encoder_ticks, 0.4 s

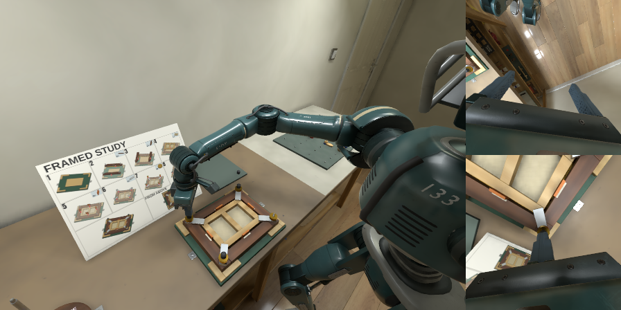R joints 87 23 -97 64 -89 82 -134, 578 -154 888, 0 0 -100, 8 100 0, 0. L joints -19 123 28 124 119 -78 44, 347 290 1056, 0 0 -100, 0 100 0, 110. Torso joints 381. Base. Camera 483 296 1432, -6 -82 -57, -100 3 6
3039,2311,943,2775,1039,2976,519,0,1831,3450,2371,3456,3407,1164,2550,110,381,0,0,2048

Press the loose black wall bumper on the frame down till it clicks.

3077,2406,920,2891,1056,2979,556,13,1835,3454,2371,3453,3413,1163,2549,110,379,0,0,2048
